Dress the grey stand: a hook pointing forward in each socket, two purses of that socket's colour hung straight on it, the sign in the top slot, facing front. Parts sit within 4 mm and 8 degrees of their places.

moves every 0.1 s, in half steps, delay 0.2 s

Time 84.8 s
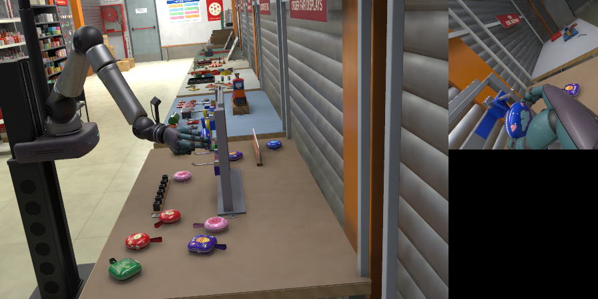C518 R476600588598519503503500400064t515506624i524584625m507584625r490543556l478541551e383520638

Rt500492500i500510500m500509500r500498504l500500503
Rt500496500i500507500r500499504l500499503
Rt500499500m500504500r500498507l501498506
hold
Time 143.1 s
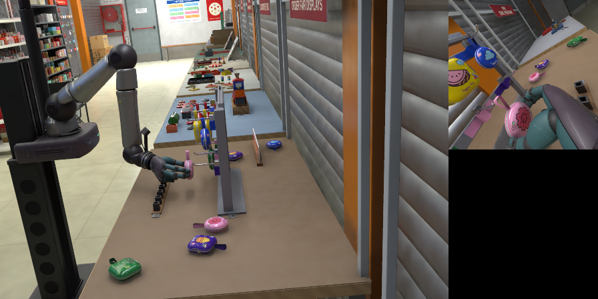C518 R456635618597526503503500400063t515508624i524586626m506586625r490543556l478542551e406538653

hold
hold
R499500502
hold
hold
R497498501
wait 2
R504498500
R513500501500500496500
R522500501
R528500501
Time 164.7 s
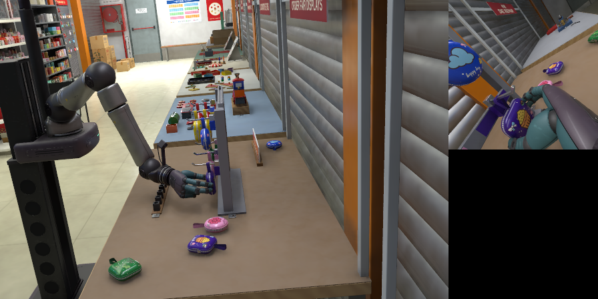C518 R476638589598521503503499400065t515507624i524587625m506586625r490543556l478542551e393549620

Rt500496500i500505500m500505500
Rt500494500i500507500m500507500r500499502l500499501
Rt500496500i500505500m499505500r500498506l501498505
Ri500502500r500498504l500498504
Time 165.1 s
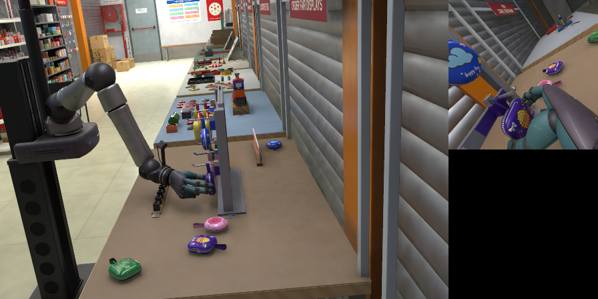C518 R476638589598521503503499400071t515503624i524590625m507590625r490543556l478542551e393549620

Rr500497504l501499506
Rr500498504
Rl501499504
Rl500500502
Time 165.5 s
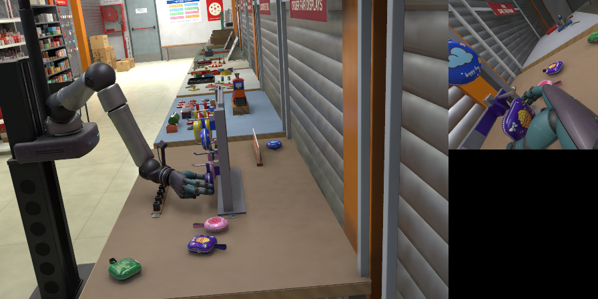C518 R476638589598521503503499400080t515499624i524594625m506594625r490541561l478540555e393549620

Rr500500502l500500501
Rr500501501
Rr500501501
Rr500501501
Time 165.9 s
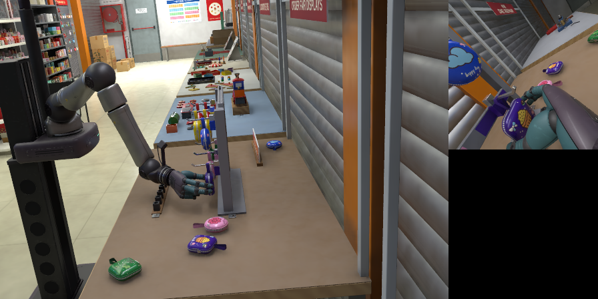C518 R476638589598521503503499400080t515499624i524594625m506594625r490539565l479539559e393549620

hold
hold
hold
hold
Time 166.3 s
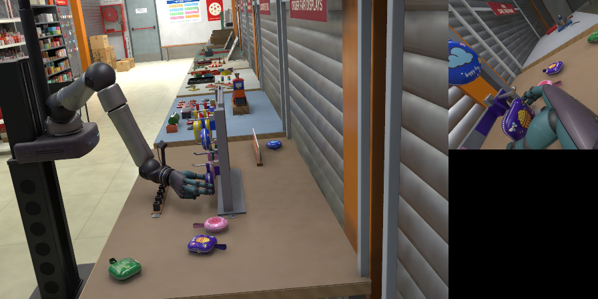C518 R476638589598521503503499400080t515499624i524594625m506594625r490540566l479539559e393549620

hold
hold
R478498499
R457494499t500498500i500502500m500502500
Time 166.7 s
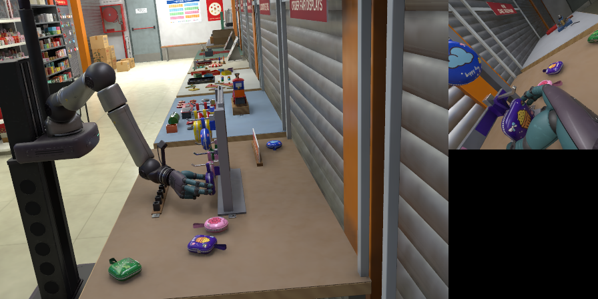C518 R476638589598521503503499400080t515499624i524594625m506594625r490540566l479539559e393549620

R434486497
R424476499
R421452500
R422430499
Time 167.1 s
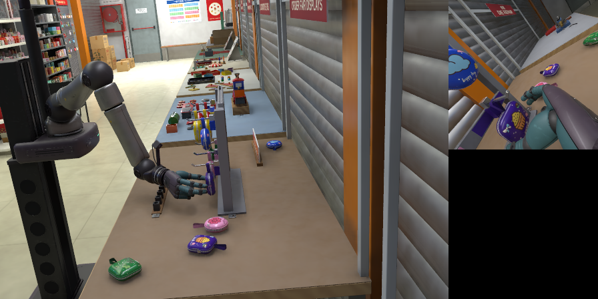C518 R470637588598521503503499400083t515498624i524596625m506596625r490540566l479539559e391547619

R428424499
R433436499e458434517
R445460500
R459482499
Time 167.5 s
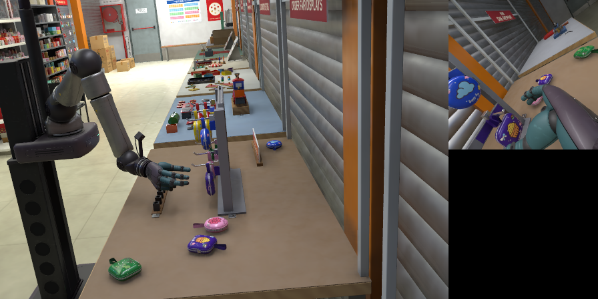C518 R457627588598521503503499400084t515497624i524596625m506596625r490540566l479539559e382535619

R476496500
hold
hold
hold
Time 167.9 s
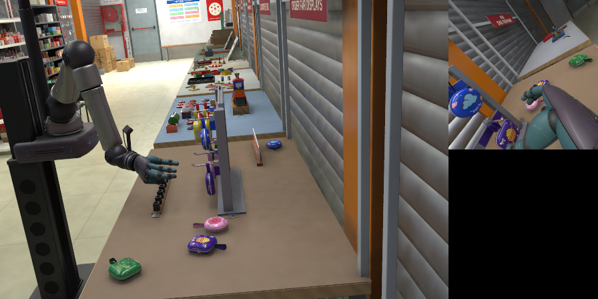C518 R449622588598521503503499400084t515497624i524596625m506596625r490540566l479539559e378530620

B500498500
B500491500
B500480500
B500468500
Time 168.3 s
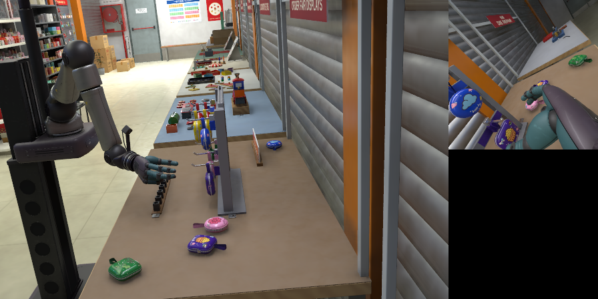C518 R449622588598521503503498400084t515497624i524596625m506596625r490540566l479539559e378530620

B500458500
B499450500
B499444500
B499439500
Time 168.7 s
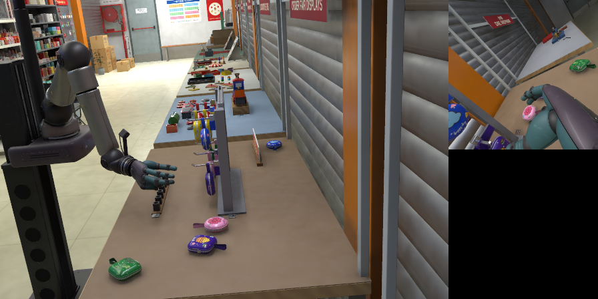C518 R449622573598521503503498400084t515497624i524596625m506596625r490540566l479539559e379530608

B500435500
B500433500
B499432500
B499434500
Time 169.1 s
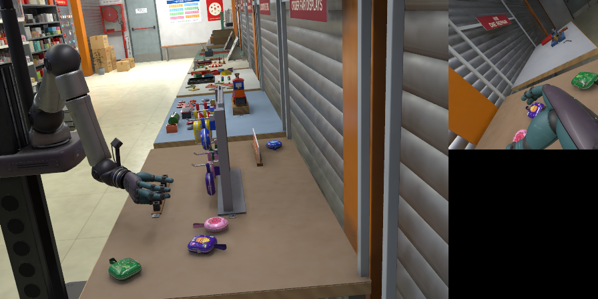C518 R450622546598521503503499400084t515497624i524596625m506596625r490540566l479539559e379530582

B499437500
B500442500
B500448500
B500456500
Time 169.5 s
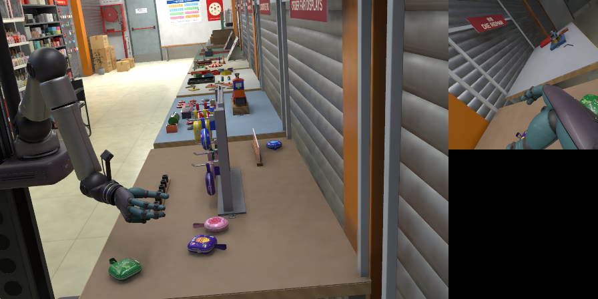C518 R450622518598521503503499400084t515497624i524596625m506596625r490540566l479539559e379530553

B499466500
B499476500
B500486500
hold
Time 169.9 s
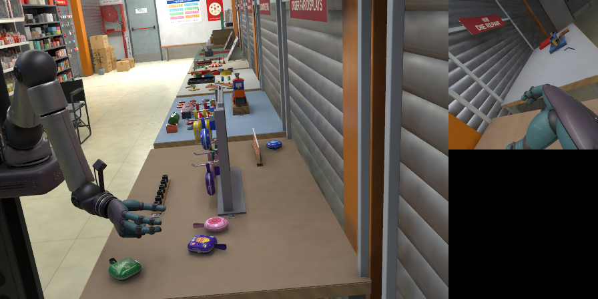C518 R450623500598521503503499400084t515497624i524596625m506596625r490540566l479539559e380530534

hold
hold
hold
hold
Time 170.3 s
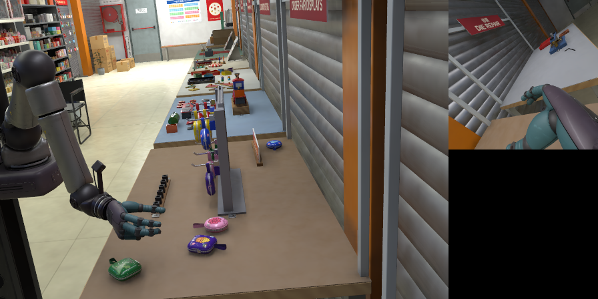C518 R450622498598521503503498400084t515497624i524596625m506596625r490540566l479539559e380530530

R509500504507494510500
R523502508513488521500
R536502512519480537500
R544504515525476548500
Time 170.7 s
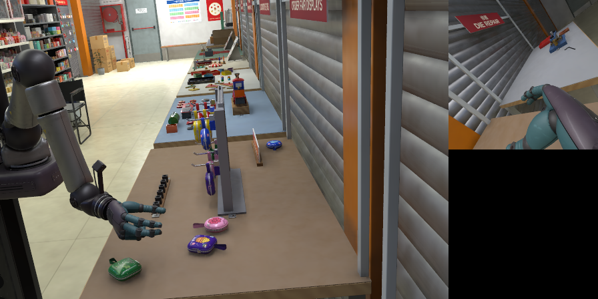C518 R451623498597524505505501400084t515497624i524596625m506596625r490540566l479539559e380530531

R545504517525478557500
R544504519524480561500
R542506523519486565500
R539510526516490568500
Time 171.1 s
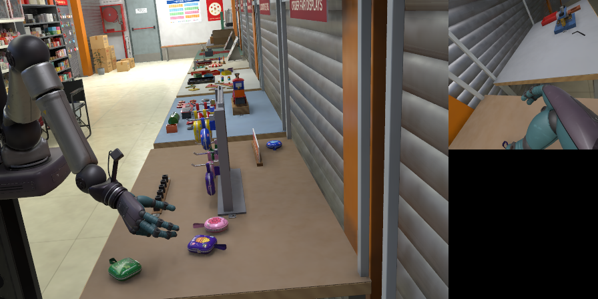C518 R459625502585547523516518403084t515497624i524596625m506596625r490540566l479539559e375521537

R538514532510498572500
R539516537504504576500e575506574
R540516544496512579500e598524591
R537520545488518582500e608546588
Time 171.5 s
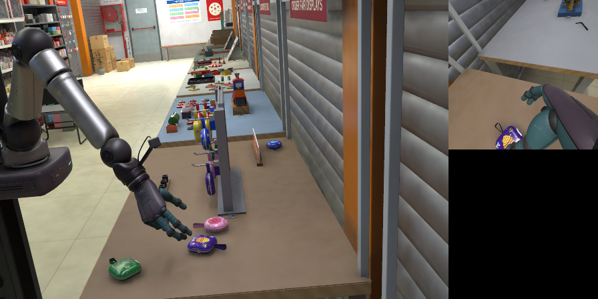C518 R466628506558575532510533406084t515497624i524596625m506596625r490540566l479539559e377517543

R532522547482522582500e614570585
R528526545477522577500
R523530543477524573500
R518534538477522568500
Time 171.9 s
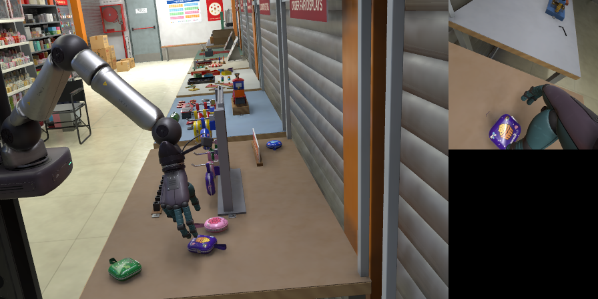C518 R471633513519595523485526405084t515497624i524596625m506596625r490540566l479539559e394523557

R511536531482518556500
R505536524486514542500
R499526513491508525500
hold
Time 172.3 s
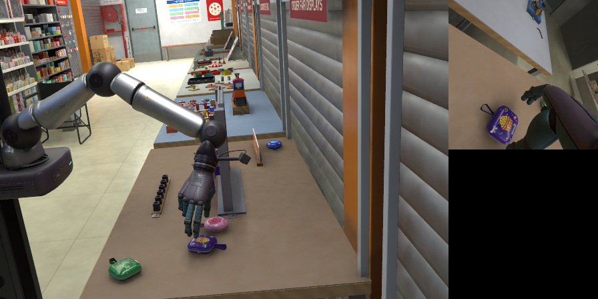C518 R473638519483598511467505406084t515497624i524596625m506596625r490540566l479539559e412544567

R497502501
hold
hold
R498526499
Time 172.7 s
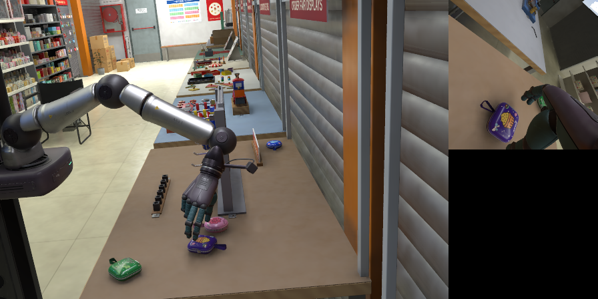C518 R473641520476597509464499407084t515497624i524596625m506596625r490540566l479539559e416553568

R498550499
R498566499
R498562499t500506500i500493500m500494500
R498542499t500512500i500488500m500488500
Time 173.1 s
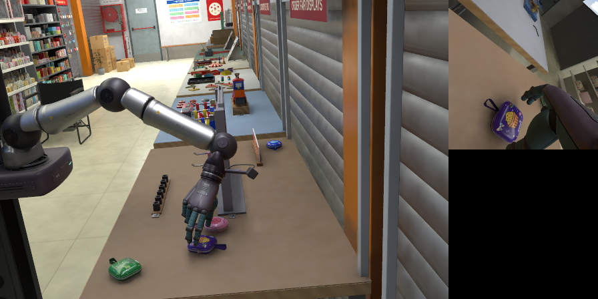C518 R473646520476597509465500407084t515497624i524596625m506596625r490540566l479539559e417556568

R497522501t500503500i500499500m500499500
Rt500510500i499496500m500495499r500500499l500500499
Rt501523499i499489500m500490499r500500497l500500497
Rt502535495i499481499m500482497l501500497
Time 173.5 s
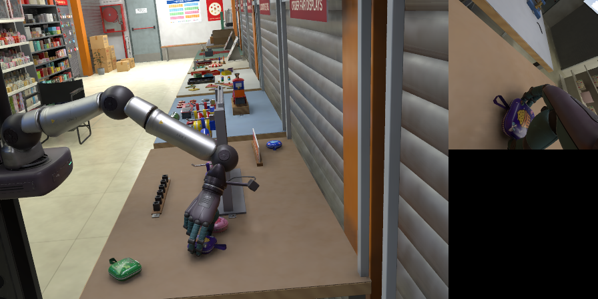C518 R473653520476597509464500407071t515504624i524590625m506590625r490540566l479539559e418562568

R498498499t502534494i499482499r500500497
Rt503535493i499481498m500482497r500500497l501501498
R498494499503500499500t502533494m500483497l500500498
R495474502503500497500t502530495i499483499m500484498r500500497l500500498
R490452507508498492500t502527496i499486499m499487498r500500497l500500498
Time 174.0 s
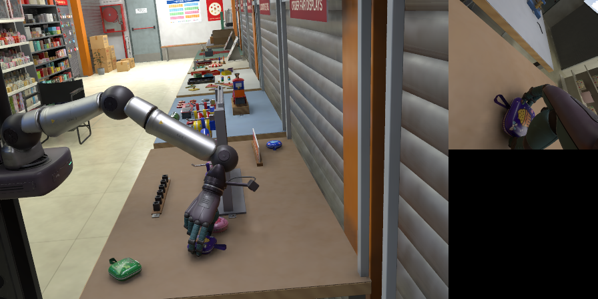C518 R473654520476597509464500407064t515509625i524587625m506588625r490540562l479540556e418562568

R480440520519492478500t502522498i499488500m499489499l500501498
R470440533530484461500t501519498i499490500m499491499r500501497l500501498e429346478
R460448546539480445500t501516499i499491500m500492499l500501498
R455458557545480437500t501515499i499491500
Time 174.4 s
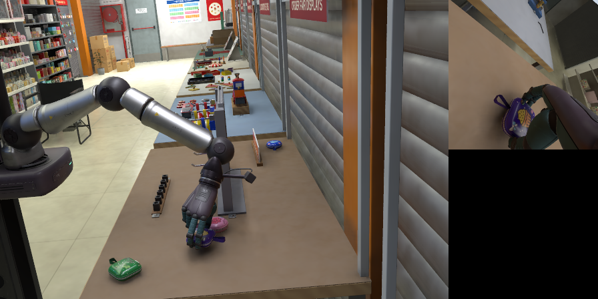C518 R472648522481597513466506406065t515508625i524587625m506587625r490540559l479540553e415552567

R455468568545484432500t501518499i499490500m500491499r499501499l500501499
R455474572544488430500t501522498i499489500m500490499
R457480577536496428500t501524498i499488500m500489499r499502499
R458486576529504430500
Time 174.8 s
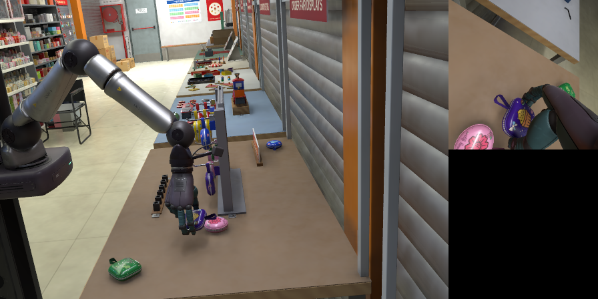C518 R467640532512592537485539409065t515507624i524587625m506587625r490541557l478541551e397525561

R463490575518514434500t501524497i499487499m500488498
R467492575507520440500t501525497
R471494577495524446500e521484586
R473496578484526452500e546496620
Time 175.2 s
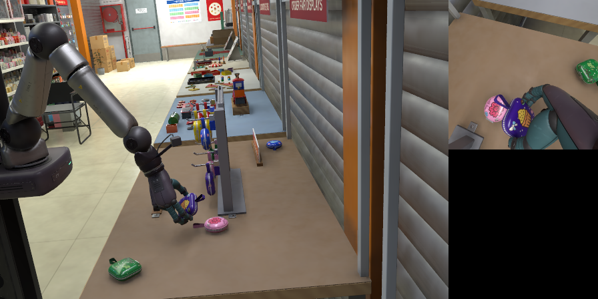C518 R462636546548571552506556417065t515508625i524587626m506587625r490543556l478542551e382514554

R474496580472528453500t501524498e561514640
R475496583464528454500e570536650
R475496587455524452500t501523498i499488500m499489499
R476498594451522452500
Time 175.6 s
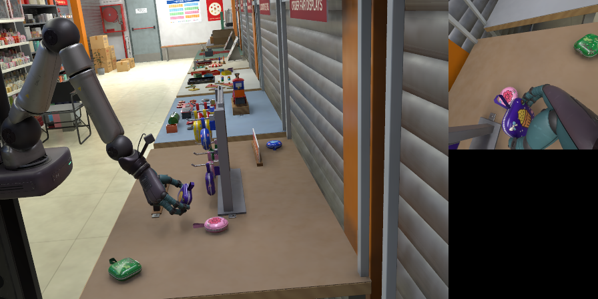C518 R458635559575555538510548413065t515508625i524587625m506587625r490543556l478542551e388512572

R482502601450518454500t502525497
R487506604450516459500t502526496i500487499m500488498
R499508591463510469500t502527496
R510508572478506480500t502526497
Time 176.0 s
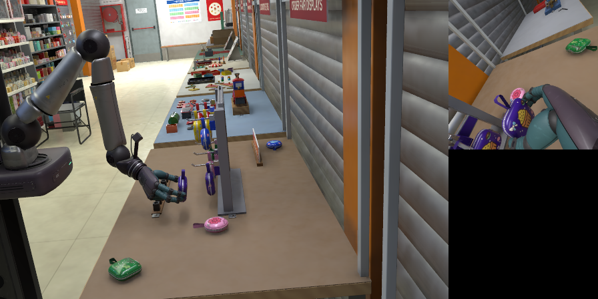C518 R455634574591538513506519402065t515507625i523587626m506587625r490543556l478542551e400525599

R512504542491504490500t502524498i499488500
R507502518t501521498i499489500m500490499
Rt501519499i499490500m500491499
hold
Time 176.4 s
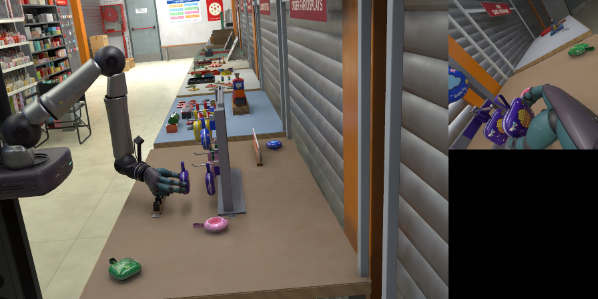C518 R456634588596526503503501400065t515507624i524587625m506587625r490543556l478542551e405537614

Rt501520499
Rt502523498i499489500m500490499
Rt502526497i499487499m500488498
Rt502527496m499487498
R499500497t502528496i499486499
Rt502526496i499487499
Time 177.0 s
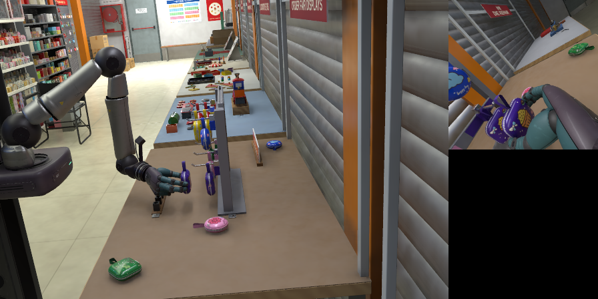C518 R456635588597526502502500400065t515507625i524587625m506587625r490543556l478542551e405537614

Rt502524497m500488498
R499498497t501523498i500488500m500489499
Rt501520499i500490500m500491499
Rt501518499i500491500m500492499
R502500496t501516499i499492500
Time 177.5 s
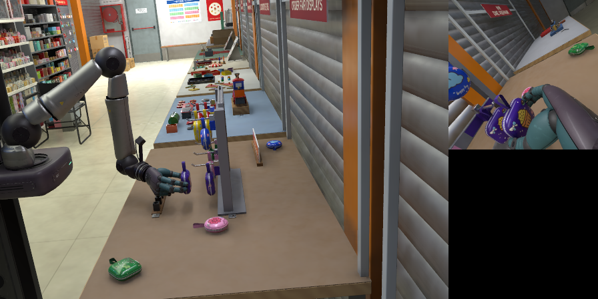C518 R457635588597526502502500400065t515507624i524587625m506587625r490543556l478542551e405537614

R511500496499500502500t501521498i499490500m500491499
R519500495497500503500t501522498i499489500m500490499
R525500498t501523498
R528500497
R529500498
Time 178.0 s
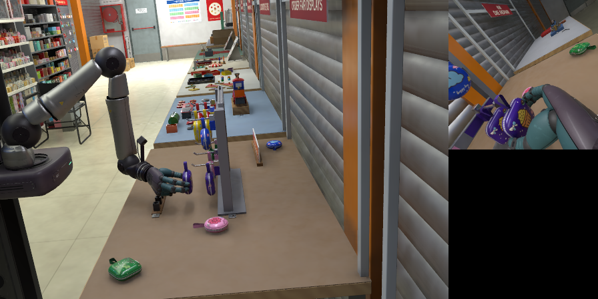C518 R458635588596527502502500400065t515507624i524587625m506587625r490543556l478542551e405537614

R529502498i499488500
R529504499502500496500
R524508500501500494500m500489498
R524512500501500494500t502524497
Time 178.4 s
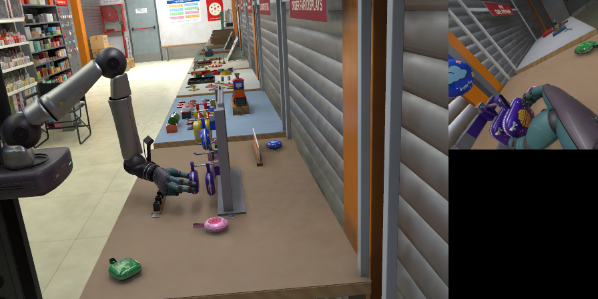C518 R464635588596527502502499400065t515507624i524587626m506587625r490543556l478542551e406538613

R520512500501500494500t502525497m499488498
R512508499
R503504499
R498504499t501524497
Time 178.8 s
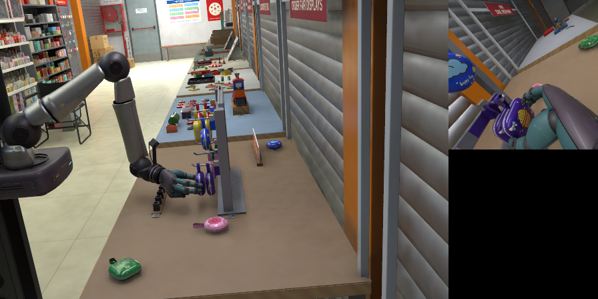C518 R468637588597524502502499400065t515507624i524587626m506587625r490543556l478542551e408542613

Rt501513500i500493500m500494500
R498502499t500501500i500499500m500499500
Rt500498500i500502500m500502500
Rt500497500i500504500m500504500
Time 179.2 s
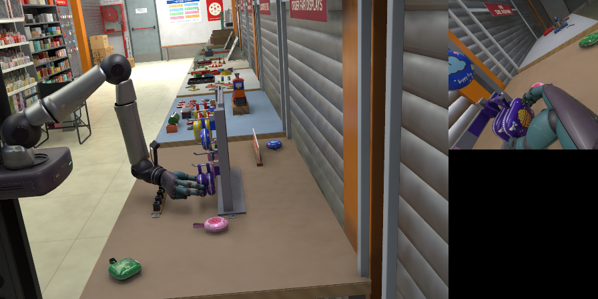C518 R469638588597523502502499400065t515507624i523587626m506587625r490543556l478542551e408543613

Rt500493500i500507500m500507500r500499502l500499501
Ri500506500r500498504l500498504
Rt500496500i500502500m500503500r500499503l501497504
Rt500499500r500499506l501499505
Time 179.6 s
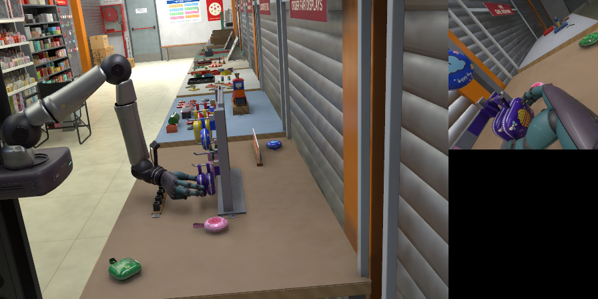C518 R469638588597523502502499400077t515501625i524593626m506593625r490542557l478541551e408543613

hold
Rt500501500r500499504l501500503
Rr500500502l500500502
Rr500500502l500500502
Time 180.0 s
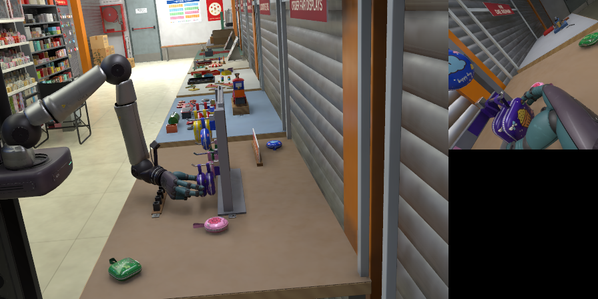C518 R469638588597523502502499400080t515499624i524594626m506594625r490541563l478539557e408543613

Rr500500502
hold
R486498498
R462496497
R447488481499496506500t500497500i500503500m501502500
R451474452496488520500
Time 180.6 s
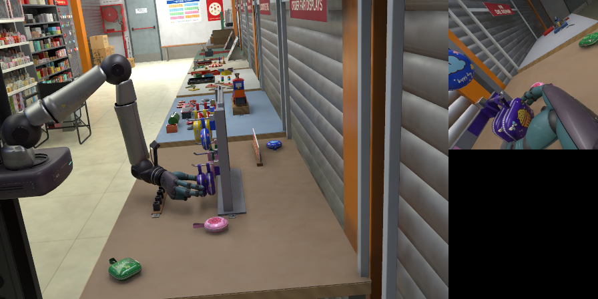C518 R469638588597523502502499400080t515500624i524594626m506594625r490540566l478539559e408543613

R465464421490478537500e465416450
R480464406484466552500m500501500
R487468400479458563500
R489474401475452568500
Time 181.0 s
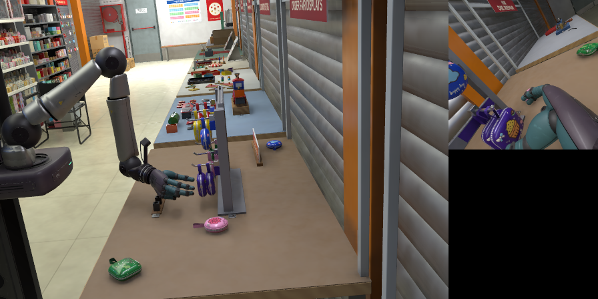C518 R461635582594533507509497400085t515497624i524597626m507596625r490540566l478539559e405535610

R484478401470450568500
R482482402468448564500
R479486403464446558500
R478488405460442552500
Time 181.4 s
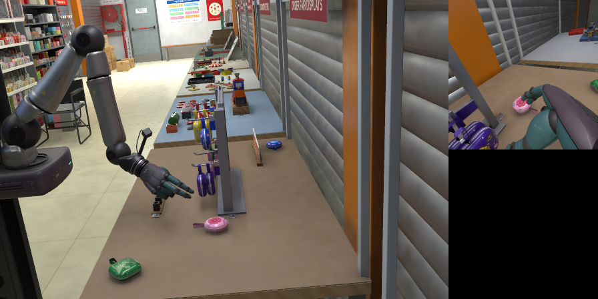C518 R458632566570568523537493408085t515497624i524597626m507597625r490540566l478539559e394517594

R473492407456438546500
R470496408453434538500
R465500410454432530500
R464500412455428522500
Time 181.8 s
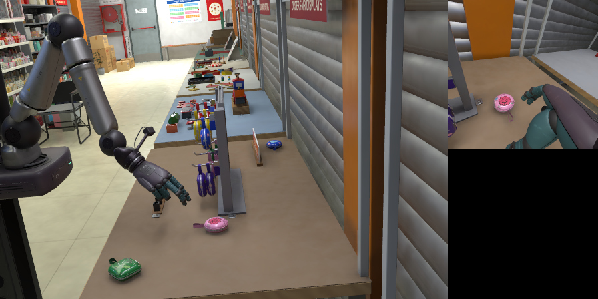C518 R453631549535591522569491428085t515497624i524597626m507597625r490540566l478539559e384509580

R461502413457426514500e478506425
R459506414459422508500e488512433
R454510416463420506500e499520438
R452512416467418505500
